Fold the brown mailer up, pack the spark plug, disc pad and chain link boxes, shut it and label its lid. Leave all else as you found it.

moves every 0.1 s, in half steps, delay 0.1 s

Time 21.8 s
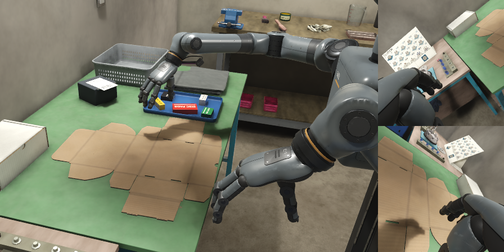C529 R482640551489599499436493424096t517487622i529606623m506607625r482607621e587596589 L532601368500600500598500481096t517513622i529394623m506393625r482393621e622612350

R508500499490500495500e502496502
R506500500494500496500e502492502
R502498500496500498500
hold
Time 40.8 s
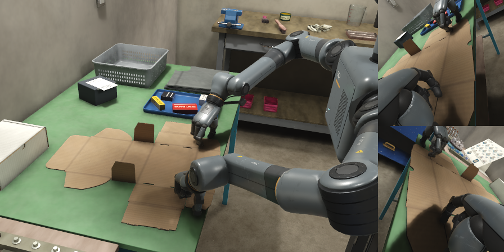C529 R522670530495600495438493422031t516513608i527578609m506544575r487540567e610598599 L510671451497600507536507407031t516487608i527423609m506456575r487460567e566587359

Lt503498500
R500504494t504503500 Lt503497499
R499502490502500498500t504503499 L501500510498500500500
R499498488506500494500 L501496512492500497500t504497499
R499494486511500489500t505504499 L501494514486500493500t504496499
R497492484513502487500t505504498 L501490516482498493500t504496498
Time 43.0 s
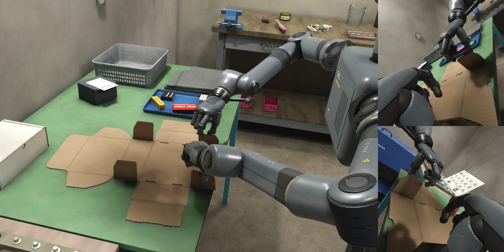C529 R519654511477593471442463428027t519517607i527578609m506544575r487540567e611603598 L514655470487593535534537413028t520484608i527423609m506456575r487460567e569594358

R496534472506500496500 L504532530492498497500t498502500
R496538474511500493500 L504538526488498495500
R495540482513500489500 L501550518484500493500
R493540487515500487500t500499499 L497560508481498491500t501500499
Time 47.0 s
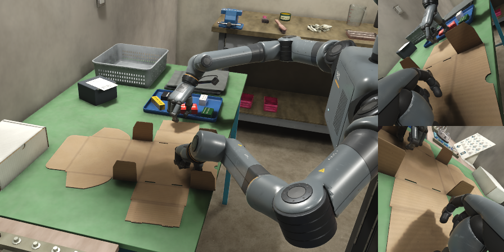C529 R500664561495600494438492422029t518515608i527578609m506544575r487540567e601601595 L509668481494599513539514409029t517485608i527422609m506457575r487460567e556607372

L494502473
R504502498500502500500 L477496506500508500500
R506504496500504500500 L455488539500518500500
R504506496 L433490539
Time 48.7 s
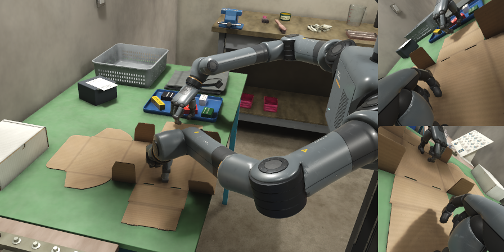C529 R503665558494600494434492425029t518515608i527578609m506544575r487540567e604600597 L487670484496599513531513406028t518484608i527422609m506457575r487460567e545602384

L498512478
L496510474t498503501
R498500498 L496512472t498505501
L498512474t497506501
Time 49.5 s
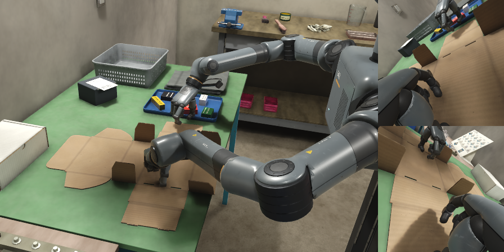C529 R503666558495600494434492425029t518515608i527578609m506544575r487540567e604600597 L486670478495599513531514406026t517482608i527422609m506457575r487460567e547601381

Lt498508500
Lt498508500
R496500500500502500500 Lt498508500
R494502504500514500500 L502510494
R491502509500526500500 L502504496t499508499
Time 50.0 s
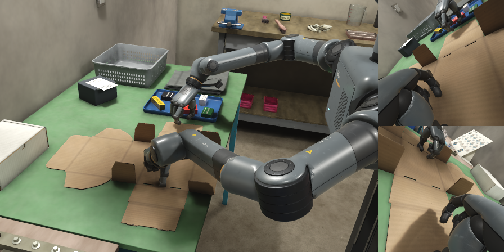C529 R502666559494600494431492428029t518515608i527578609m506544575r487540567e605600597 L486670478496599513531513406029t516485609i527422609m506457575r487460567e547601381

R491502513500532500500 L502498498
R491500513500532500500 L504496500502498500500
R493500512500532500500 L504496502t500501498
R493500512500532500500 L502496502t501497499
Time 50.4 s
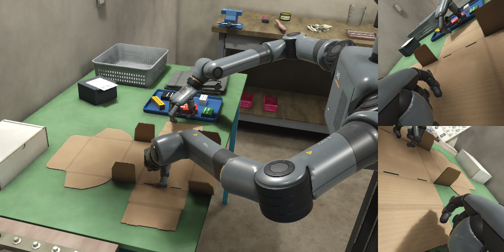C529 R500666561494600495417492445029t518515608i527578609m506544575r487540567e607599598 L487669478496599513532514406034t516490609i527422609m506457575r487460567e547601380

R491500509500532500500 L502498502t501495499
R491500509500532500500 L502498502
R491500509500532502500 L502500502500498500500
R491502511500532502500 L502500502
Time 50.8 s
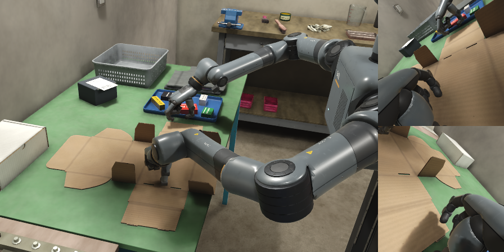C529 R498666564493600497405492469029t518515608i527578609m506544575r487540567e609600598 L487668479496599513533514407029t517485608i527422609m506457575r487460567e547601380

R495510508500526500500
R500518506502520500500 L502502502
R500518504 L502502504500498500500
R500516500500502500500 L502502504
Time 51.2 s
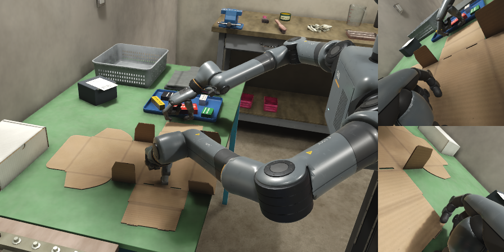C529 R497669565492600499402492484029t518515608i527578609m506544575r487540567e609604597 L487669479495599513534514407029t517485608i527422609m506457575r487460567e547601380

R500510496500496500500 L502500502
R501506492500488500500 L502498502
R499504488500478500500
R499504484500472500500e486478501 L502496502500498500500
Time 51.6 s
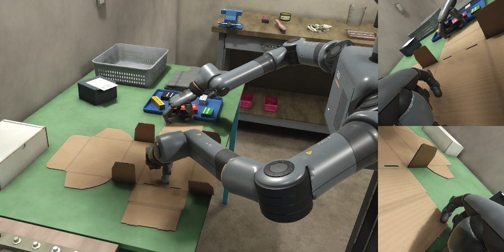C529 R497670564492600498403492478029t517515608i527578609m506544575r487540567e609604597 L488669480495599513534514407029t517485608i527422609m506457575r487460567e547601381

R501504482500466500500e484476501
R500504478500464500500 L500498500
R500504476498464500500 L500496502
R502504478498464498500 L500496502500498500500
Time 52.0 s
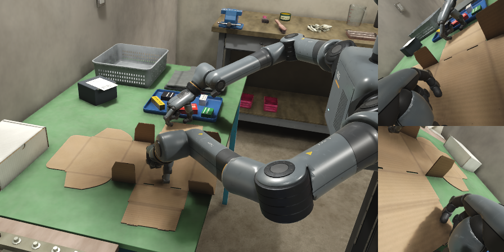C529 R497670560493600496413492451029t517515608i527578609m506544575r487540567e604600597 L488668480495599513535514407029t517485608i527422609m506457575r487460567e547601380

R502504478500464498500 L502496504
R502504478500464500500
R504504478498462500500 L500508504
R503504480498466500500 L500518506
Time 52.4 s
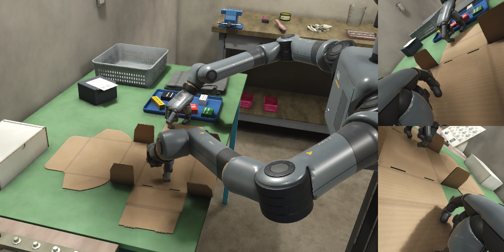C529 R498670556494600495428492431029t517515608i527578609m506544575r487540567e601600595 L488667481495599513536514408029t517485608i527422609m506457575r487460567e547601380

R503504486498480500500 L502524506
R500504494500492500500 L500522502e498504506
L500518498
hold
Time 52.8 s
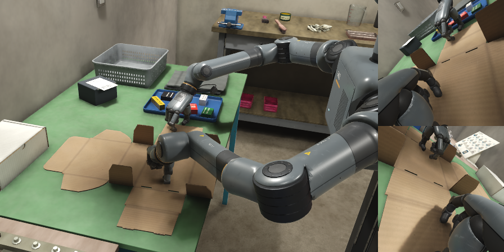C529 R498670554495600494438492422029t516515608i527578609m506544575r487540567e598602594 L488670482495599513535514408028t517485608i527422609m506457575r487460567e546602382

R498504498 L500518500
Rt502500501
Lt501501501
R500504496498502500500
R502502494496504500500
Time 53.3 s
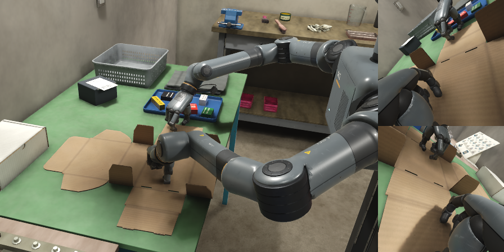C529 R498670554495600494438492422029t516515608i527578609m506544575r487540567e598602594 L488670482495599512536513407028t517484607i527422609m506457575r487460567e546602382

R508496495487504509500t503500500
R510486497477502518500 Lt501501501
R508478497472500522500
R502470496472500522500t503502499
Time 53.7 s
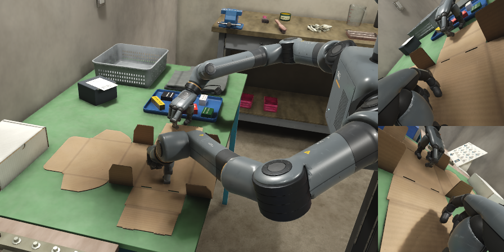C529 R500667553485597483438477425030t517514609i527578609m506544575r487540567e603603596 L488670482495599512535513407029t517485608i527422609m506457575r487460567e546602382

R498464494477500518500t503502498 Lt501501501
R497458488483500513500e518496505 L500518498
R493452479
R492448475t501501499
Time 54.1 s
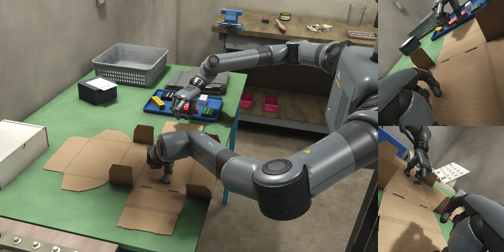C529 R500659552474591469442459429029t519516608i527578609m506544575r487540567e609605597 L488670482495599512535513407029t517485608i527422609m506457575r487460567e546602382

R492440471t498499500
R490436465
R489436455
R486440443
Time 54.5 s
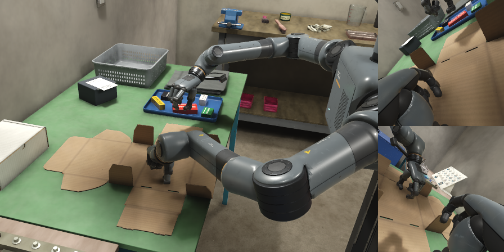C529 R499645544474591469442460429029t518515608i527578609m506544575r487540567e609599598 L488670482495599512535513407028t517484608i527422609m506457575r487460567e546602382

R483444429
R482450418e465476491 Lt501502501
R482462411e461476489
R480476408
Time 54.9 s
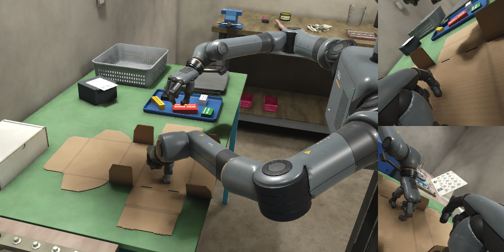C529 R496632525474592469442460429029t518515608i527578609m506544575r487540567e600592596 L488670482495599512535513407029t517485608i527422609m506457575r487460567e546602382

R480490412
R481500422
R490504449 Lt500502501
R495502482 L502518500
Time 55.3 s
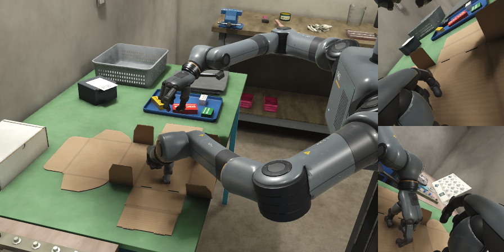C529 R493631510475592469442460429029t518515608i527578609m506544575r487540567e593593593 L488670482495599512535513407029t518485608i527422609m506457575r487460567e546602382

R502492526
R508482559500502500500 L500512496
R508472557502502498500 L497486484
R504472530504500494500 L496452472502502500500
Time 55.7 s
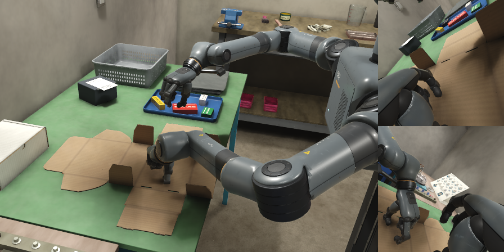C529 R494627518474592470441460430029t518515608i527578609m506544575r487540567e597591595 L488669481496599512536513407030t517486608i527422609m506457575r487460567e547601381

R494504477509498491500 L497430458t500500501
R487542435513500491500e446508472 L506430448t500499499
R485568425513500489500e440516466 L512440441
R486578439513500489500 L519448437
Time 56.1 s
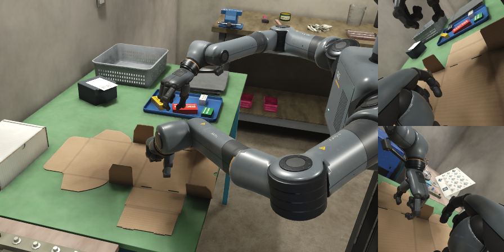C529 R492632510480595476439469427029t518515608i527578609m506544575r487540567e591591592 L489656472495599513535514407029t518486608i527422609m506457575r487460567e550594374

R493590459513500491500 L526456438500502500500
R496596478511500493500 L534464440
R497600486511500493500 L544480439
R497596486511500493500 L552494440
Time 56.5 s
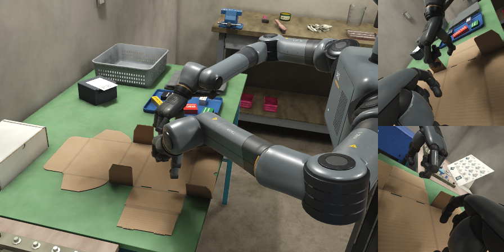C529 R491652502488598485437480425029t518515608i527578609m506544575r487540567e581598585 L495647458494599514534515407029t518485608i527422609m506457575r487460567e560586364

R499578488 L558506442
R500556494504502498500e491518485 L558516452
R500540498 L545532491
R500530500 L528546528
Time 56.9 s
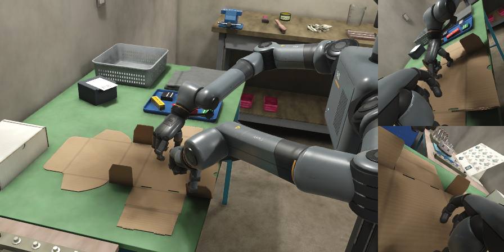C529 R491668500491599490436486424029t518515608i527578609m506544575r487540567e578605580 L507649447494599514535515407029t518485608i527422609m506457575r487460567e574578356

R500522502 L512534529
hold
hold
R500518500t499499501
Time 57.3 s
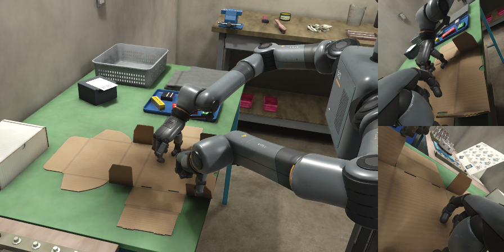C529 R491669500491599490436486424028t518516607i527578609m506544575r487540567e578606579 L510654451495599514534515407029t518485608i527422609m506457575r487460567e572581356

Rt499498501 L496502500
R500518500498498500500t499498501
hold
R500518502t499498501 L494504500
hold
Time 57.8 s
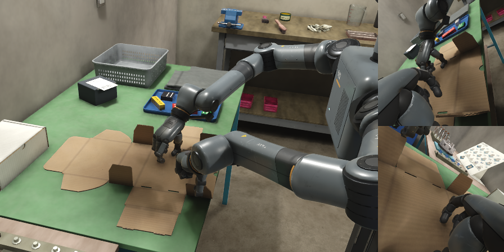C529 R491669500491599490437487424029t518515608i527578609m506544575r487540567e577605579 L510654451495599514534515407029t518485608i527422609m506457575r487460567e572581356

hold
R500518504t499499501 L496502502
hold
L496506504
L497518510
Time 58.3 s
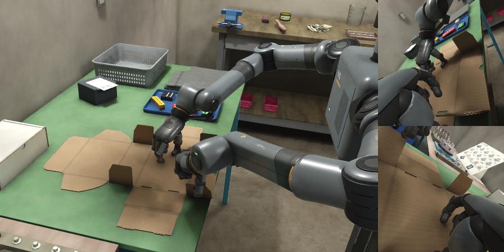C529 R491669500491599490437487424029t517515608i527578609m506544575r487540567e577605579 L510655451495599514534515407029t518485608i527422609m506457575r487460567e572581356

L499526516502500500500e485512509
L501524518508500503500
Rt498499501 L501512518516500505500
R500520504 L503498516522500508500
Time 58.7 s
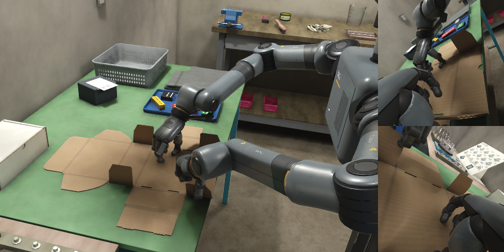C529 R491669500491599490437487424029t518515608i527578609m506544575r487540567e577606579 L510659455493598520534521408029t518485608i527422609m506457575r487460567e570584357

Rt498498501 L503488518523500510500
L502488524522500508500
L502490532518500505500
L503496536512500505500
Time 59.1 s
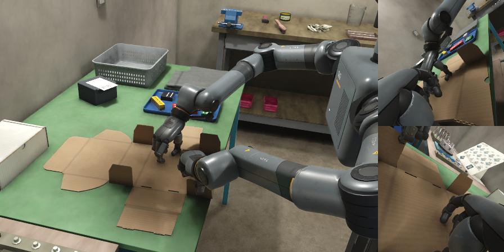C529 R491669500491599490437487424029t517515608i527578609m506544575r487540567e577606579 L511656460487593534532536412029t518485608i527422609m506457575r487460567e572585356

L503502536
L503514536498500498500
L500524534490500495500
L498534532488500495500
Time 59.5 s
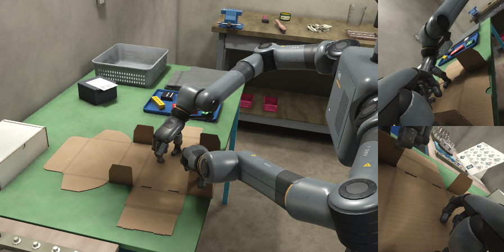C529 R491669500491599490437487424029t517515608i527578609m506544575r487540567e577606579 L513657468487593535532537413029t517485608i527422609m506457575r487460567e570592357

L498540528486500495500
R500522504 L499542520482500493500
L497538512482500493500
L496528506488498495500
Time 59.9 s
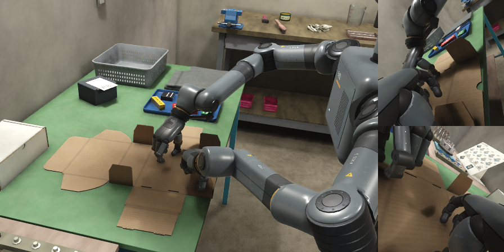C529 R491669500491599490437487424029t517515608i527578609m506544575r487540567e577606579 L513666472492597524533525409029t517485608i527422609m506457575r487460567e565602362

L496518504494498498500
Rt498499501 L496510502498500500500t499500500
L498496500498500500500
L496466498494500498500
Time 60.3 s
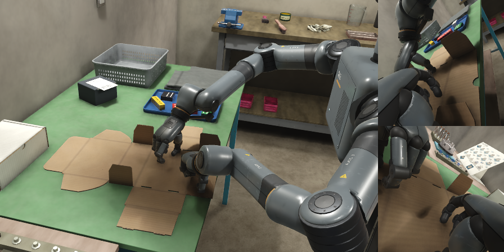C529 R491669500491599490437487424029t517515608i527578609m506544575r487540567e577606579 L514668473493598519534521408028t517485608i527422609m506457575r487460567e563604364

R500524506 L492434493490500495500
L489414483488502495500
L480418465488502495500t501500500
L460450437
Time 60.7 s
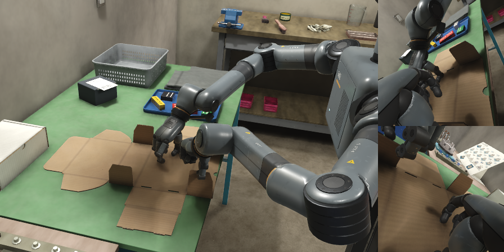C529 R491669500491599490437487424029t517516608i527578609m506544575r487540567e577606579 L512651468496599511534512407029t517485608i527422609m506457575r487460567e563591362

L444482420498500498500
Rt499498502 L436502415498500498500
L434516417
R500524504t499498502 L433532423
